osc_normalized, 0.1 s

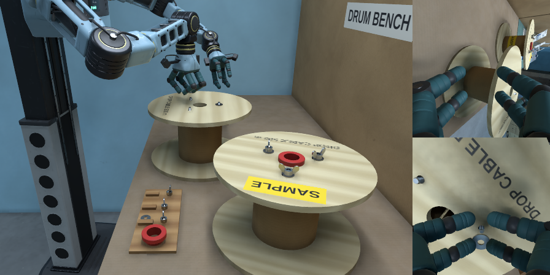R 410 -68 1004, 0 0 -100, -77 64 0, 11, tips 19 -14 109, 19 14 109, -19 13 108, -19 -14 110. L 521 152 1004, 32 -78 -54, 10 -54 84, 38, tips 19 27 131, 19 -27 131, -19 -27 131, -19 27 131. Base. Camera 571 -1084 1299, -9 91 -40, 100 10 0

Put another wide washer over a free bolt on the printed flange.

[-0.001, 0.002, -0.029, 0.000, 0.000, 0.000, 0.79, 0.000, 0.000, 0.000, 0.000, 0.000, 0.000, 0.000, 0.000, 0.000, 0.000, 0.000, 0.000, 0.000, 0.000, 0.000, 0.000, 0.000, 0.000, 0.31, 0.000, 0.000, 0.000, 0.000, 0.000, 0.000, 0.000, 0.000, 0.000, 0.000, 0.000, 0.000, 0.000, 0.000, 0.000]
